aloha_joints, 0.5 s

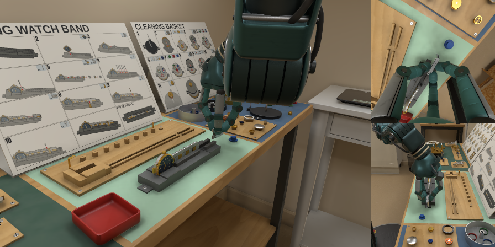R joints 85 20 86 35 -86 122, 184 -436 52, 0 0 -100, -92 38 0, 10, tips 0 -14 153, 11 7 152, -12 7 152. Torso joints 779. Base. Camera 88 206 295, 25 -90 -35, -96 -28 3
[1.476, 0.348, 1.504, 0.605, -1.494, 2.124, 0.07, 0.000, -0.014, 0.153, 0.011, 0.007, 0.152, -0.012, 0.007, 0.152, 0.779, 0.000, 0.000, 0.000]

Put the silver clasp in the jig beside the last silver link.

[1.457, 0.298, 1.557, 0.588, -1.471, 2.164, 0.00, 0.000, -0.009, 0.152, 0.009, 0.005, 0.151, -0.010, 0.004, 0.151, 0.779, 0.000, 0.000, 0.000]
